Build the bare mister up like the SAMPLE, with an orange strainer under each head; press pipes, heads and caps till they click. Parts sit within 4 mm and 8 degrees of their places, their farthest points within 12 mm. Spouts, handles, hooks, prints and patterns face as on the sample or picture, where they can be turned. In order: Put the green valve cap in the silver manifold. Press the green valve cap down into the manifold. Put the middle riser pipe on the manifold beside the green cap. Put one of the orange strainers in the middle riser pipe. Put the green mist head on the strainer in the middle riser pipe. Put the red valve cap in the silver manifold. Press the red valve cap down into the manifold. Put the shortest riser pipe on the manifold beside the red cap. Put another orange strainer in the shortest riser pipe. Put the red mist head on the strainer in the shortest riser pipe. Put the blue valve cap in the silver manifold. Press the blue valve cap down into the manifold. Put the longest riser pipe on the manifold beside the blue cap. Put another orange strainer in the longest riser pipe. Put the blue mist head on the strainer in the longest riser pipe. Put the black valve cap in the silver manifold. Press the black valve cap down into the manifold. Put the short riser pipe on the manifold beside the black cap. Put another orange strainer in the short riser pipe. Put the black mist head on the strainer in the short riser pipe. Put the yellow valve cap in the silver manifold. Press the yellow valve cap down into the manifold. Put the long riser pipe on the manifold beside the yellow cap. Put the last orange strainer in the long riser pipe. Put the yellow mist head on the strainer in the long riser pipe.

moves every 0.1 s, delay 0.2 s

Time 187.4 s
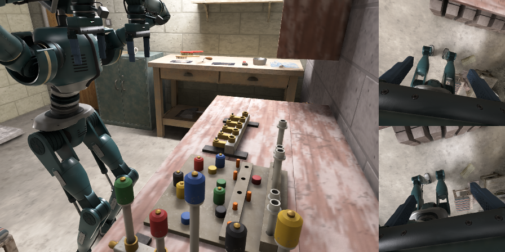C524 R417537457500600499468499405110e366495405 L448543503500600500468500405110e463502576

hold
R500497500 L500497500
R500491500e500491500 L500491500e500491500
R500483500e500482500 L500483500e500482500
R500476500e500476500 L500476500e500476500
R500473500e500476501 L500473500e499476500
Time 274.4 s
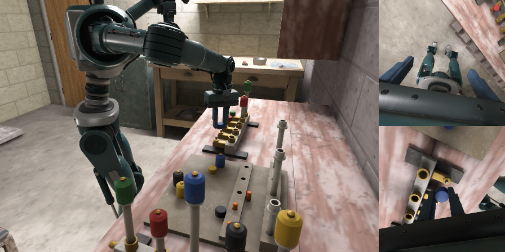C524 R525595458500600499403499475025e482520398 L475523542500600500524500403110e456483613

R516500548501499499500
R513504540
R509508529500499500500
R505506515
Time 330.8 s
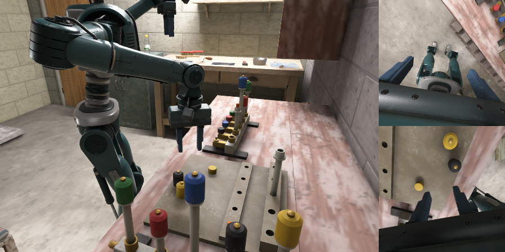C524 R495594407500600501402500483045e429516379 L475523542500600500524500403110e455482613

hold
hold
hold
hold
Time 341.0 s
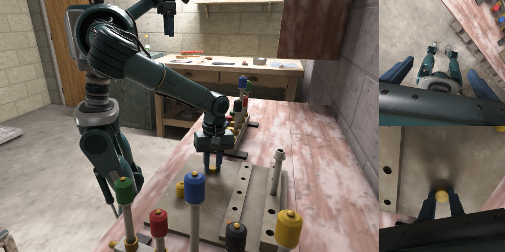C524 R515614414500600500401500483025e457522383 L475523542500600500524500403110e455482613

R507474541500497500500
R509477550500496500500
R510479553501496500500e531502513
R509483552500496500500
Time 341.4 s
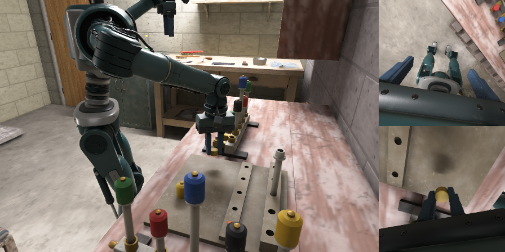C524 R517603427500600499402500479025e459522384 L475523542500600500524500403110e455482613

R508485550500496500500
R506493542500497500500
R505499531501498500500
R503502516
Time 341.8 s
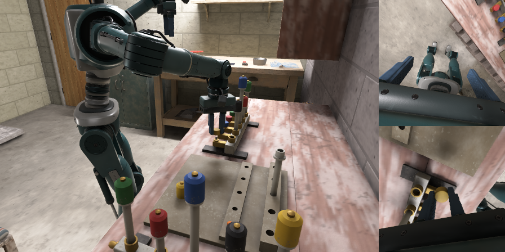C524 R521596448500600499404500474025e473523391 L475523542500600500524500403110e455482613

hold
R500500500
hold
R500502500
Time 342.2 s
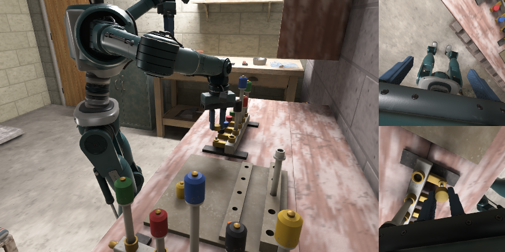C524 R522596454500600500404500473025e478525395 L475523542500600500524500403110e455482613

R500509500
R500517500499500500500
R500519500
R499517499
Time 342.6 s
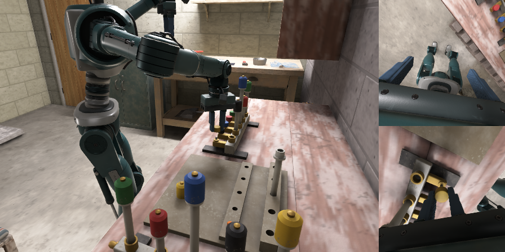C524 R522598454500600500404500473025e479525395 L475523542500600500524500403110e455482613

R499513499
R500511500500500500510
R500506500500500500508
R500502500
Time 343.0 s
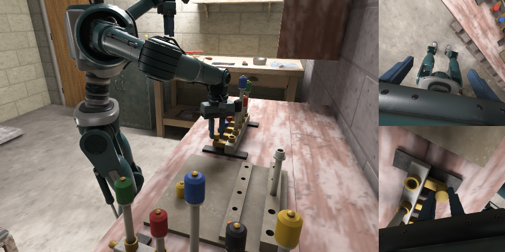C524 R522605454500600499404500473025e480527396 L475523542500600500524500403110e455482613

hold
R500498500
R500490500
R501482500
R501485500
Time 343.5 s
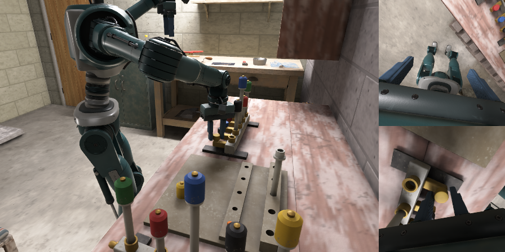C524 R521606454500600499404500473033e480528396 L475523542500600500524500403110e455482613

hold
hold
R500500500500500500467
hold
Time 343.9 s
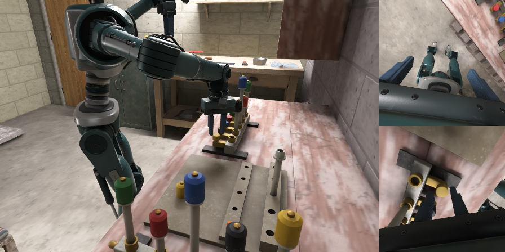C524 R522601454500600499404500473033e479526395 L475523542500600500524500403110e455482613

hold
hold
hold
hold
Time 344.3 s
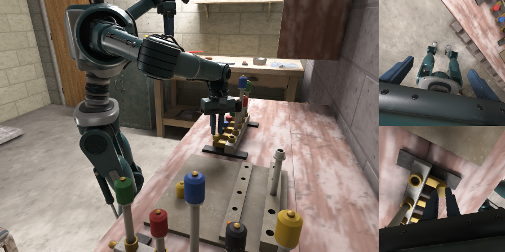C524 R522601454500600499404500473011e479526395 L475523542500600500524500403110e455482613

R500502500
R499507499
R498513499
R497515499
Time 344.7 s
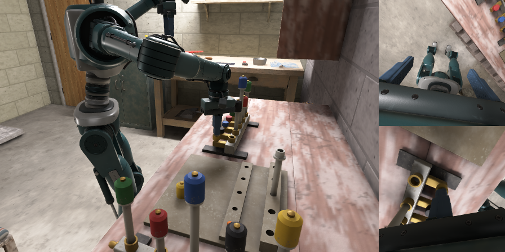C524 R522601454500600499404500473000e479526395 L475523542500600500524500403110e455482613

R496521498500500501500e502503502
R496522498
hold
hold
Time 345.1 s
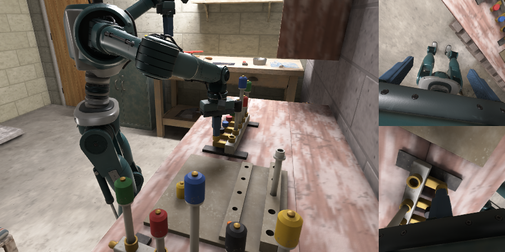C524 R522602453502600499404502473000e479526395 L474523542501600500524500403110e456482613

hold
R498508499
R500496499
R501484496
R503474489500501500536
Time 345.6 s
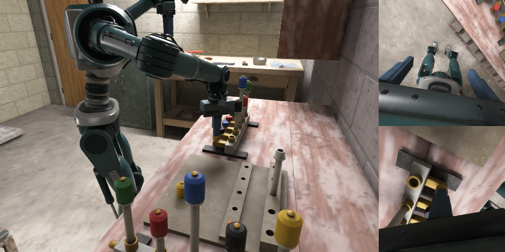C524 R522602453501600499404501473000e479526395 L475524542501600500524500403110e455482613

R505472475
R509475462500501500500
R511479453500502500500
R511481450500502500500
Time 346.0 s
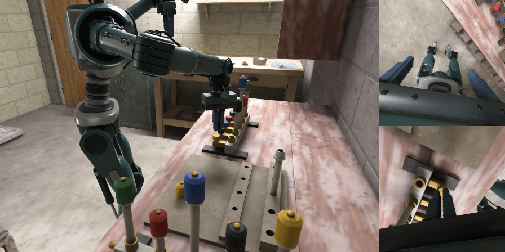C524 R522594448500600499404500473011e475524392 L475523542501600500524500403110e455482613

R512483450500502500500
R514484450500502500500
R515485452500502500500
R517484452500502500500
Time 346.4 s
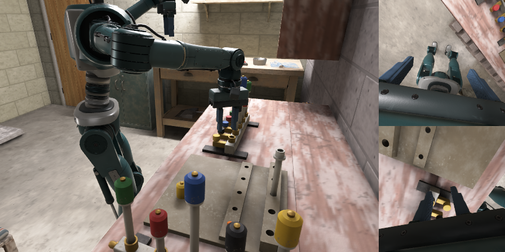C524 R527585428500600500403500476036e465521387 L475523542500600500524500403110e455482613

R519484453499502500500
R521484453499502500500
R523485454499502500500
R524485455500502500500
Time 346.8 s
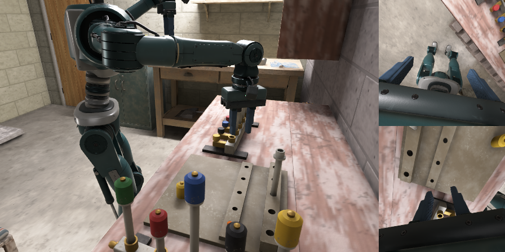C524 R534579408500600501402500479036e462520385 L475523542500600500524500403110e455482613

R525486455e520495510 Le500500499
R524488457499502499500
R521494465
R515501474499501500500
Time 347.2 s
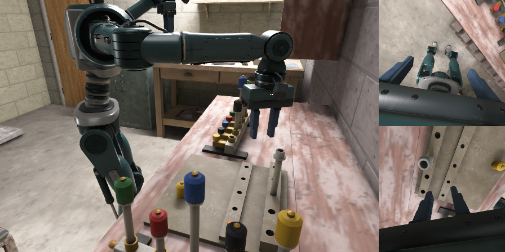C524 R543573389499600502402499481036e468519388 L475523542500600500524500403110e455482613

R508503486
hold
hold
hold
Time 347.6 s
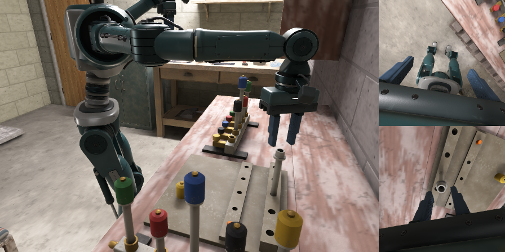C524 R549571378499600502402500483036e476518393 L475523542500600500524500403110e455482613

R500509500
R500516501
R500518501
R500514500
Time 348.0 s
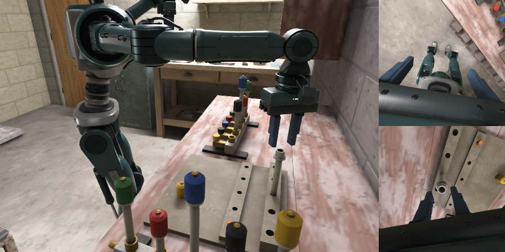C524 R549573378500600501402500483036e476519393 L475523542500600500524500403110e455482613

R500509500
hold
R500500500
R500499500500500499464
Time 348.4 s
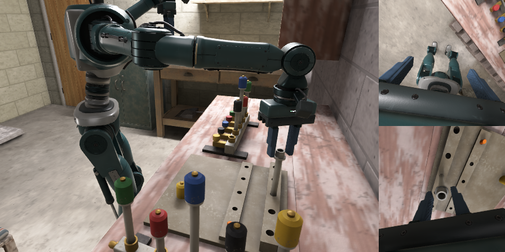C524 R549579378499600501401500483036e476520393 L475523542500600500524500403110e455482613

hold
hold
hold
hold
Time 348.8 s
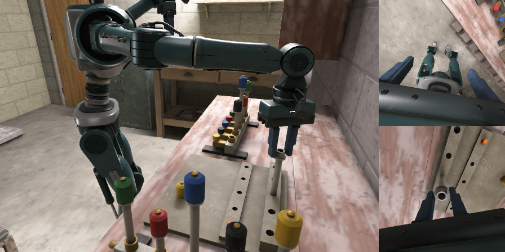C524 R549579378500600501401501483026e475520392 L475523542500600500524500403110e455482613

hold
R500498500
R500488500
R500476501
R499471505
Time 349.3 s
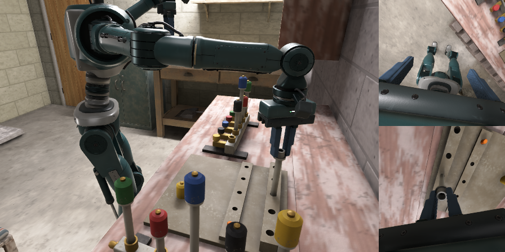C524 R549578378500600501401501483019e475520392 L475523542500600500524500403110e455482613

R498473511
R495479525
R492484539
R490488548
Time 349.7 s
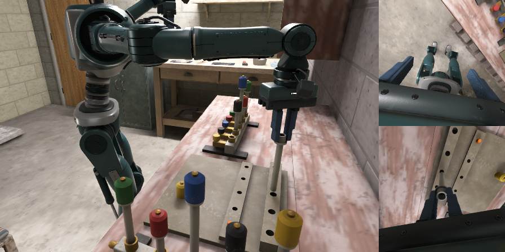C524 R549568381501600501402501483019e474518392 L475523542500600500524500403110e455482613

R489492551
R489494551
R489496552
R488496552
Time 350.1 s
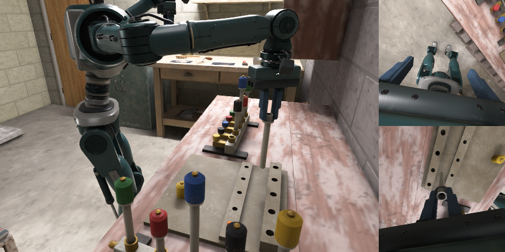C524 R545562398501600500402501483019e471517389 L475523542500600500524500403110e455482613

R488495552e507496505
R489495552e511495507
R489496551e512496508
R489498551
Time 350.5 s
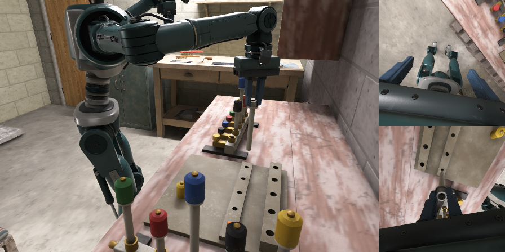C524 R540560420500600500402500483019e472517390 L475523542500600500524500403110e455482613

R489499549
R491503540
R494507528
R497506514
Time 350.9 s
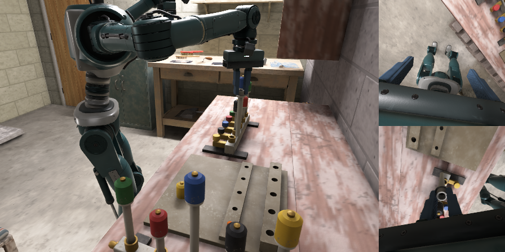C524 R536559441500600499402500483019e478515394 L475523542500600500524500403110e455482613

hold
hold
hold
R500508500
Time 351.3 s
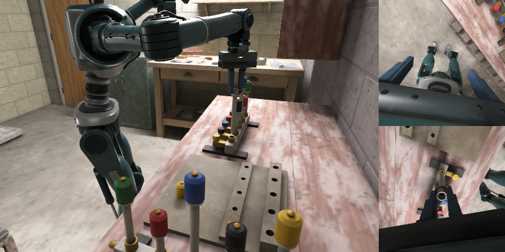C524 R534561448500600500402500483019e481516396 L475523542500600500524500403110e455482613

R500515500501500501500
R500517500
R500515500500500500500
R499513500
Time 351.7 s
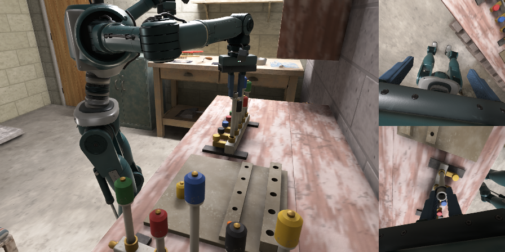C524 R534565448500600500402500483019e481517396 L475523542500600500524500403110e455482613

R499513500
R499512500
R498514499
R498519498
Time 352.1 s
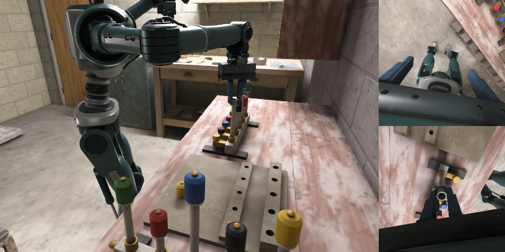C524 R534570449500600500401500483019e480518396 L475523542500600500524500403110e455482613

R498523498
R498523498
hold
hold
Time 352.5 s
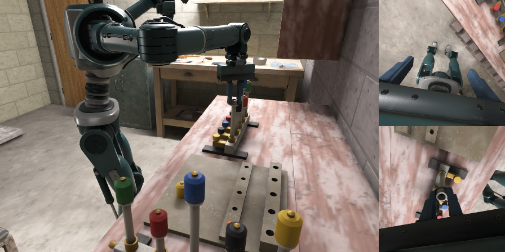C524 R534570449502600500401502483020e480519396 L474523542501600500524500403110e455482613

R499511498
R501503499500500502513
R501501500
hold
R497500500
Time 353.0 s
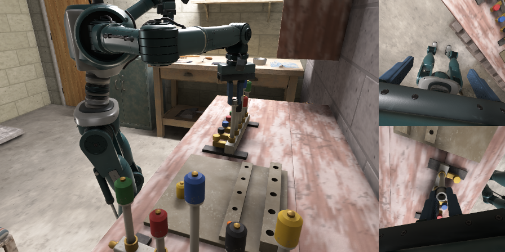C524 R534570448501600500401501483022e480519396 L475524542500600500524500403110e455482613

R498499499
R500489499
R501480496
R498482485
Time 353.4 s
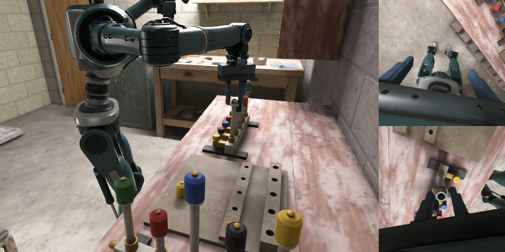C524 R534570448500600500401500483033e480519396 L475523542500600500524500403110e455482613

R495492472
R493505460
R492512452500500501494
R492517448
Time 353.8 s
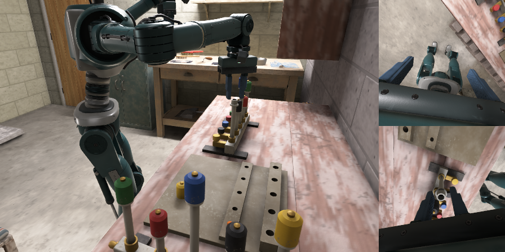C524 R533564443500600501401501483033e477518393 L475523542500600500524500403110e455482613

R492518449
R491519448
R491519448
R492519448
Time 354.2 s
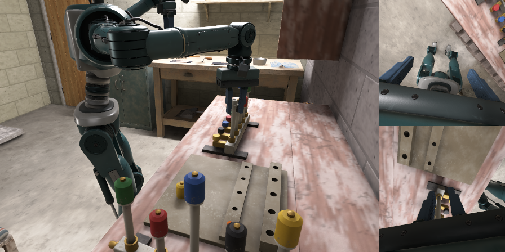C524 R530570422500600501401500483027e464519386 L475523542500600500524500403110e455482613

R492519449
R491519449
R491518449
R491518449
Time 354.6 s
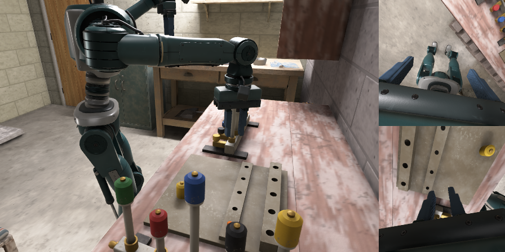C524 R526579400499600501401500483027e454519382 L475523542500600500524500403110e455482613

R492519449
R492520449
R492521450
R491525452
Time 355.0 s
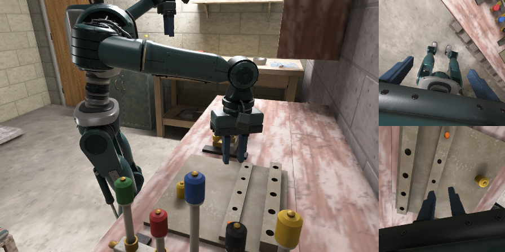C524 R522586379499600502401500483027e449519381 L475523542500600500524500403110e455482613

R493528457
R495529469
R497526482499500500500
R498516493
